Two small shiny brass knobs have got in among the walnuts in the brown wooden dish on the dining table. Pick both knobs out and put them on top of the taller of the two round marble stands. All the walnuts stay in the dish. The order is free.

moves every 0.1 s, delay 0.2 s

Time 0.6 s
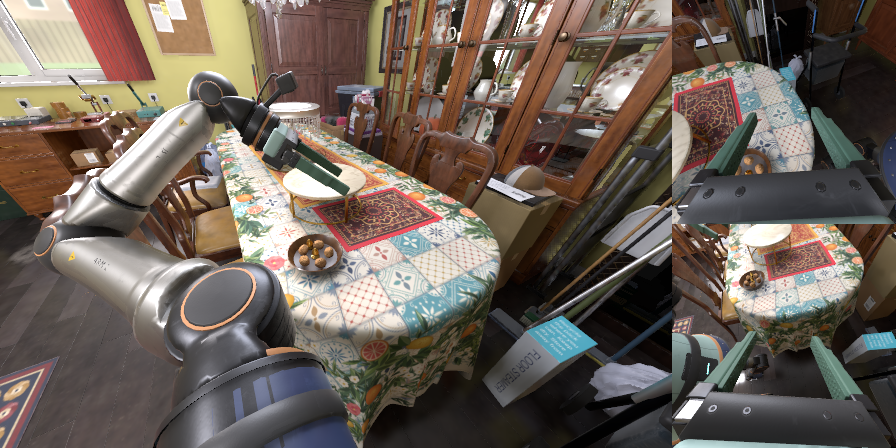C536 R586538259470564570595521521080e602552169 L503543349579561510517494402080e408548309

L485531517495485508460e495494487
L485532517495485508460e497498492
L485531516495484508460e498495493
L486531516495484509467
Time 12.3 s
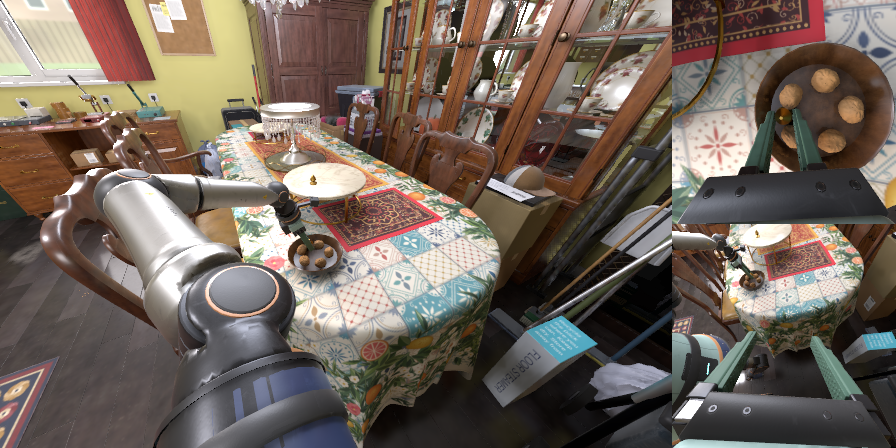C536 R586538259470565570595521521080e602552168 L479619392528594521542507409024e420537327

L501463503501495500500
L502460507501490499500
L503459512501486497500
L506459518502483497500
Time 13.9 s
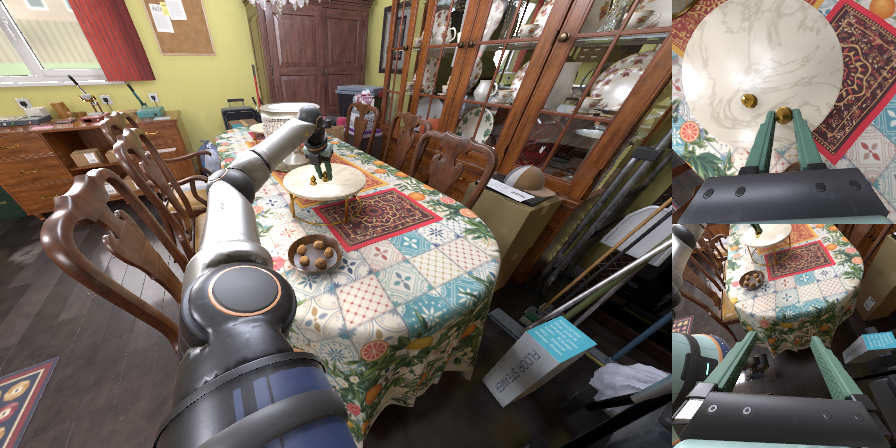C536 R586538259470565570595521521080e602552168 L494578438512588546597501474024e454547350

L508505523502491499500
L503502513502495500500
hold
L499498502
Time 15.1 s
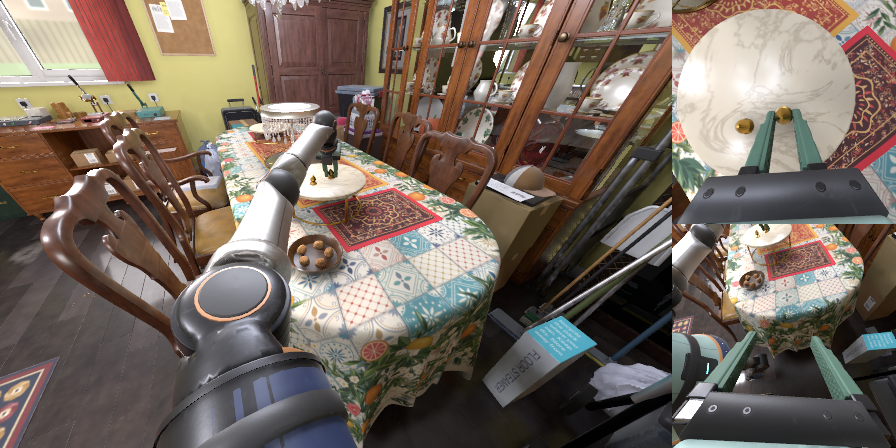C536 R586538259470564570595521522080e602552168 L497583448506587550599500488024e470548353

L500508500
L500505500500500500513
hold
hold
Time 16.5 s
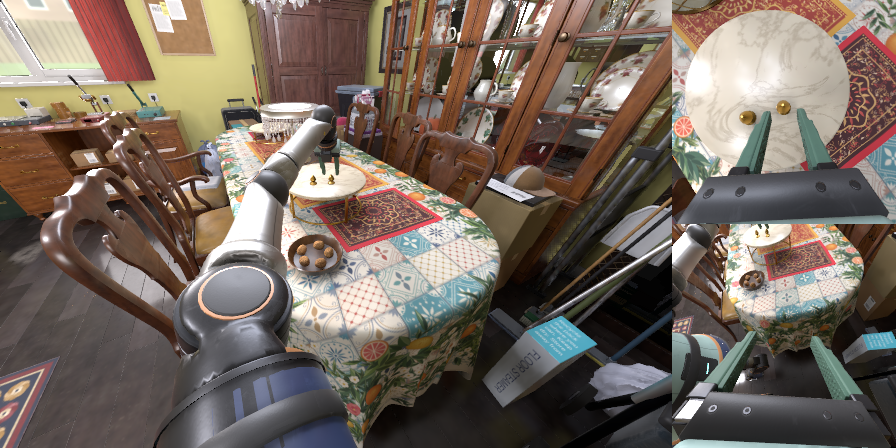C536 R586538259470564570595521521080e602552168 L497573442506586550599500488045e460547352

L495480462
L496485470
L498489478
L499495488
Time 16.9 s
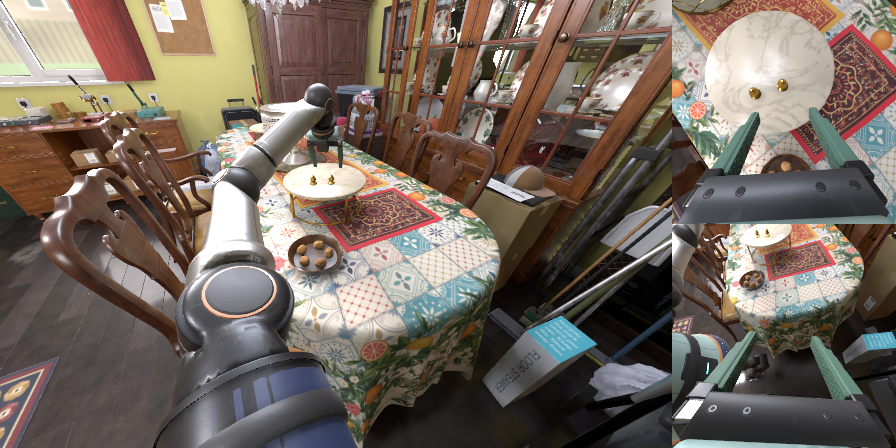C536 R586538259470564570595521522080e602552168 L494562425506586551599500488080e447544348

hold
hold
hold
hold
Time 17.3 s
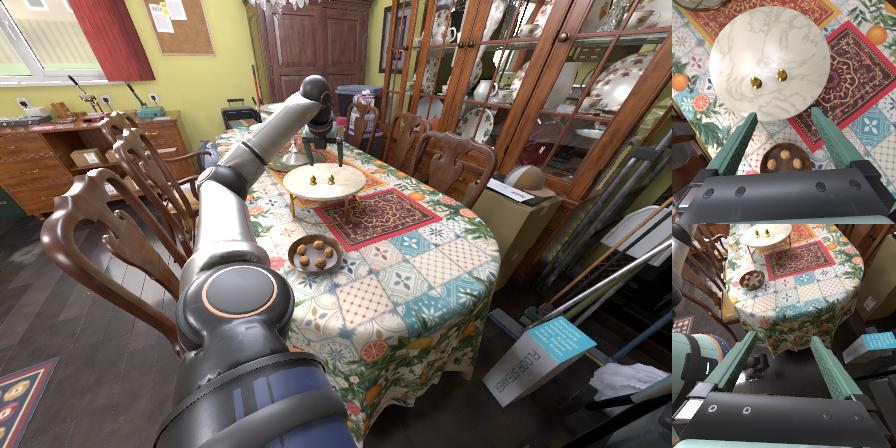C536 R586538259470564570595521522080e602552168 L494560421506586550599500488080e446544347

hold
hold
hold
hold
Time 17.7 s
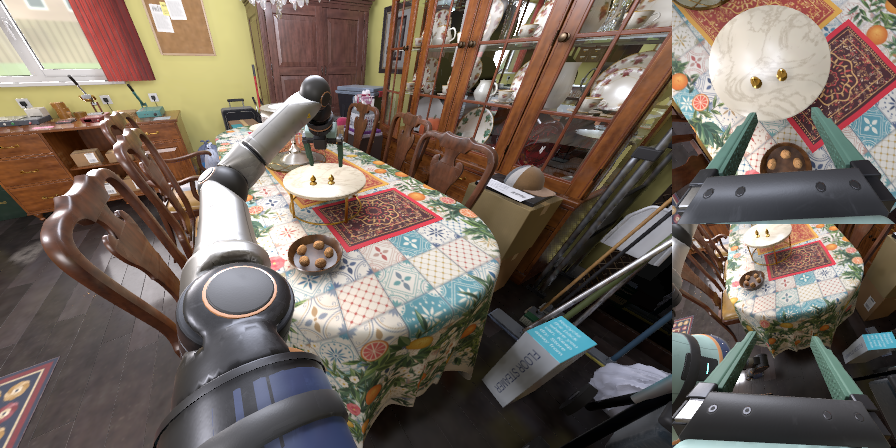C536 R586538259470564570595521522080e602552168 L494560421506586550599500488080e446544347

hold
hold
hold
hold
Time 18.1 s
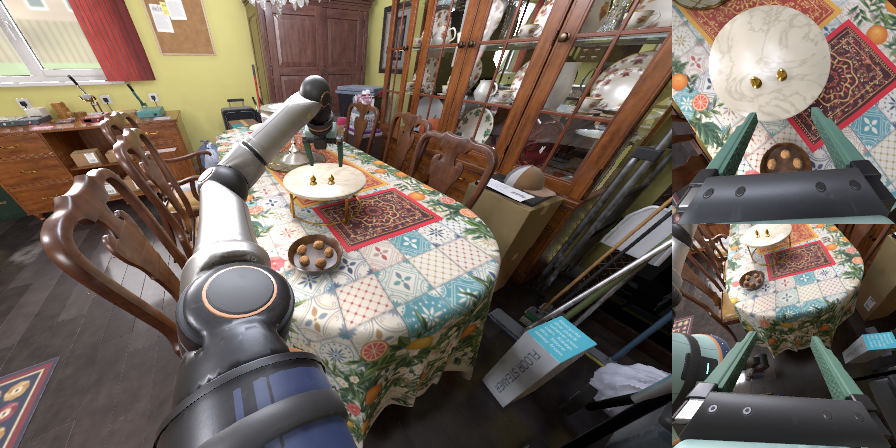C536 R586538259470564570595521521080e602552168 L494560421506586550599500488080e446544347

done
